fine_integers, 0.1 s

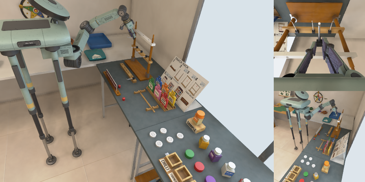R 792 91 1161, 50 0 -87, -1 100 0, 17. Base. Camera 86 -1321 1772, 39 68 -62, 90 -43 9
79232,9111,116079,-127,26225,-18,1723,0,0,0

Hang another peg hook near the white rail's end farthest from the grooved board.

81465,11482,120090,-162,26150,54,36,8,1,0
